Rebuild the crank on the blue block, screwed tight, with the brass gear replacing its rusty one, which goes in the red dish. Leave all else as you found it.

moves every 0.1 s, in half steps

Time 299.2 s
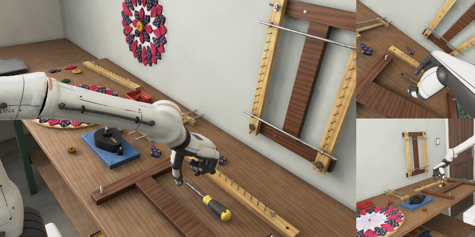C530 R519659438497600503577500564029t521531677i522602678m509561605r486557593l470555584e414561362

R548504467
R548506465498502498500
R548506465496502497500
R548506467496500497500
R548506467
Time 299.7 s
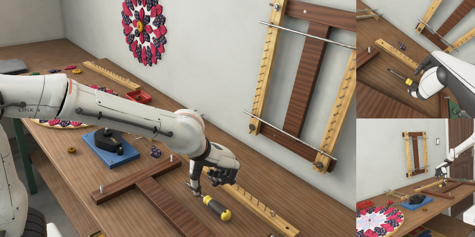C530 R532661429498600502577500564029t521531677i522602678m509561605r486557593l470555584e421561367

R545504468499500496500
R541504472
R528502478498500498500
R514500488
hold
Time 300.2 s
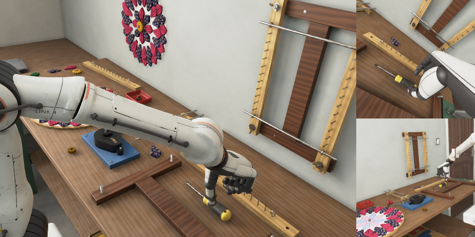C530 R541662422499600501577500564029t521531677i522602678m509561605r486557593l470555584e427561368

R500500500
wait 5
R498500500
hold
R498498500
hold
hold
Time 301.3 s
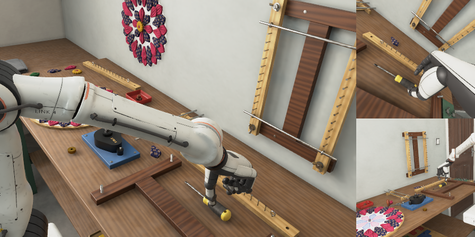C530 R541662422500600501577500564029t521531677i522602678m509561605r486557593l470555584e427561368

R507516493500496500500
R514532488500492500500
R514542490500492500500
R509540493
R503536494500498500500
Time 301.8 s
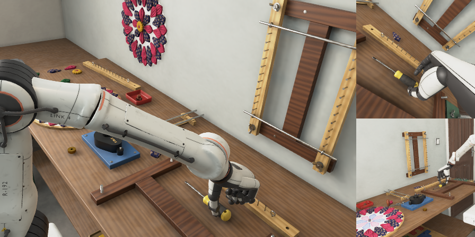C530 R544671421499600500573500568029t521531677i522602678m509561605r486557593l470555584e433562370

R499530496
R498516500
hold
R500500500
hold
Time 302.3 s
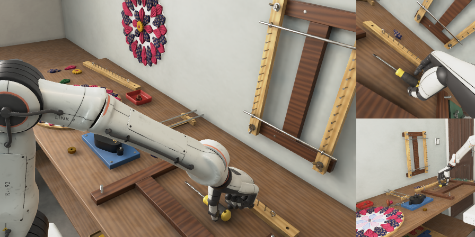C530 R544675420499600500573500568029t521531677i522602678m509561605r486557593l470555584e435562370

Rt500504500i500496500
Rt500506500i500494500
Ri500494500
Rt500505500i500494500
Rt500504500i500494500
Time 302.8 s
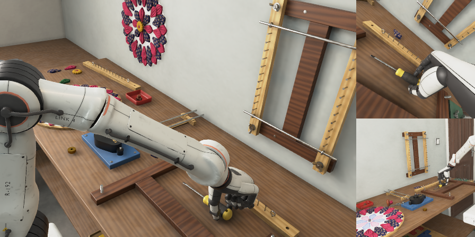C530 R544675420500600500573500568019t521538677i522595679m509561605r486557593l470555584e435562370

Rt500504500i500494500
Rt500505500i500493500
Rt500503499i500496499
Rt501508498i501492497m500500497r500500497l500501498
Rt501512497i502488496m500499495r500500496l501500496
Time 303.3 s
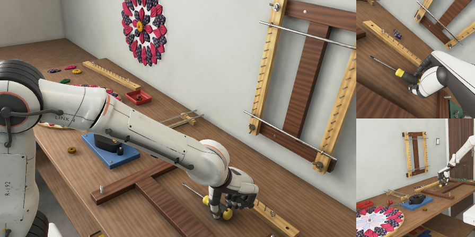C530 R544675420500600500573500568014t521540677i522590678m509562603r486557592l470556583e435562370

Rt501513496i502488496m500500495r500500496l501501496
Rt501514497i502487497m500500495r500500496l501501496
Rt501513497m500500495r500500496l501501496
Rm500500496r499501496
Rm500500496r499501496l500501497
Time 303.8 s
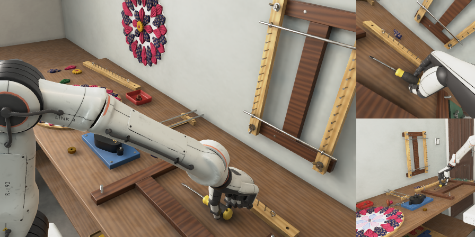C530 R544675420500600500573500568013t521541676i522590679m509562596r486558585l470557577e435562370

Rm500500496r500501496l500501497
R498496500m500500496r500501496l500501497
Rm500501497l500501497
Rm500501497r499502498
hold
Rm500502499r499502499
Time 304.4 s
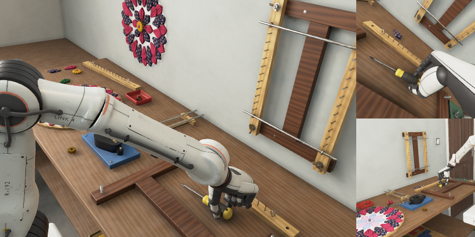C530 R544674420500600500573500568014t521541676i522590679m510563589r486560580l469559572e435562370

Rt501511498i501488497l500501500
Rt501508498i501490497r500501499
R500496498t501507499i501492498
R500484498t501505499i501493498m500499501r500500501l501499501
R500468498t500505499i500495499m500499502r500499502l501499502
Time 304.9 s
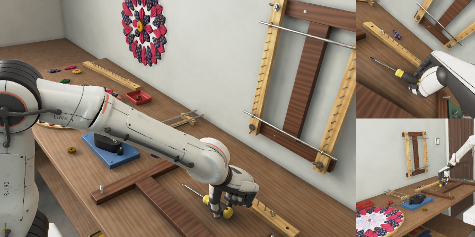C530 R544672420500600500573500568016t522540677i522590678m510564590r486561580l469559573e434562370

R505454493t500505499m499499504r500499503l501499503
R510448487t500504499i500496499m499499504r500499503l501499503
R515444484m500499504r500499503l501499503
R517442480t500503499m500500504r500499503
R517444480l501499502
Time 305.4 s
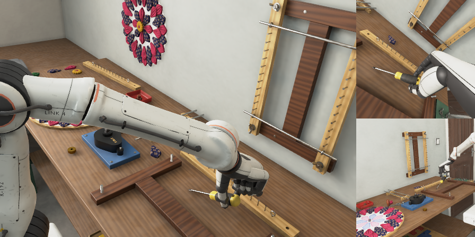C530 R548658416500600500573500568015t521540677i521591679m509562596r486559586l469558577e431561369

R517444480m500500503r500499502
R517444480l501499502
R515444484m500500502
R505448493r500500501
R493454503
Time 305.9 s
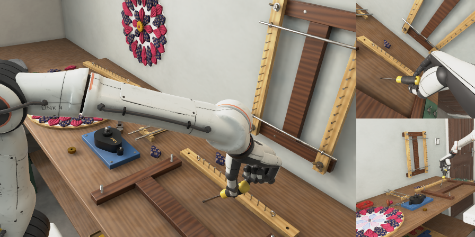C530 R551644413500600500573500568015t521540676i521590678m509562598r486558588l470556579e430561368

R483464516i501496499m500500501
R479474521
R476480525
R474484526
R473486528
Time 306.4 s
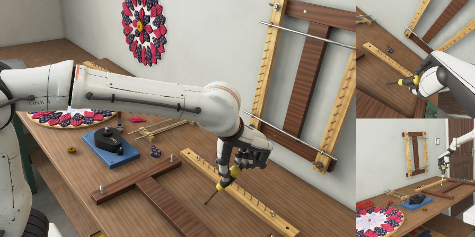C530 R545638419500600500573500568015t521540676i522590678m509562599r486558588l470556579e425561368

R473488528
R474490526
R474492524
R474492524
R474494526
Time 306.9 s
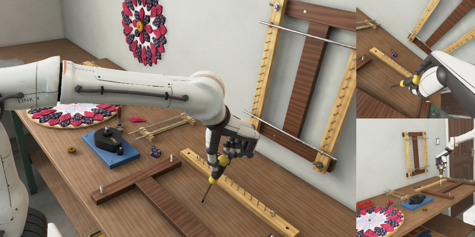C530 R538635427500600500573500568015t521540676i522590678m509562599r486558588l470556579e421561366

R474496524
R476498523
R479500521
R481502517
R488502512
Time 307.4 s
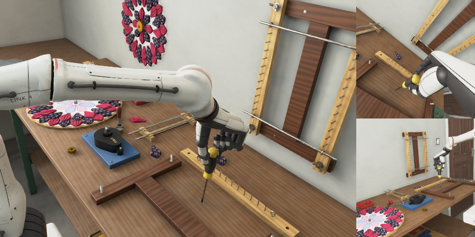C530 R532635432500600500573500568014t521540676i522590678m509562599r486558588l470556579e417561365

R495502505
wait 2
Rt500506499i500494499m499500501r500500501l500500501
Rt501517496i502483495m499500500r499500500l500501500
Rt503529491i505471490m500501497r500501497l500501498
Rt504537487i506464485m500500496r500501496l501501497
Rm500500496r500501496l501501497
